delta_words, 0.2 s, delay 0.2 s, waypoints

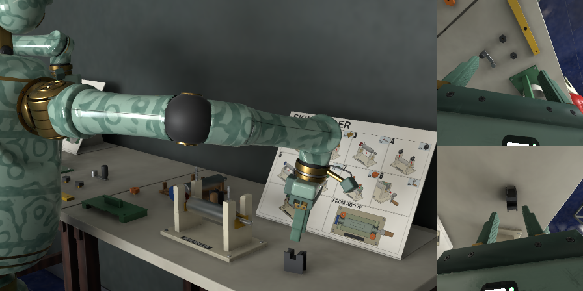R 162 457 1146, -17 98 6, -34 0 -94, 44. L -478 313 1767, 1 100 -1, -100 1 1, 110. Base. Camera 547, 0 23 97, 100 1 0

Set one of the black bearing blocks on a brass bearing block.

R left 2 down 4 near 3 tipaway 1 ccw 8 tipleft 5 L right 0 tipaway 0 B500500500
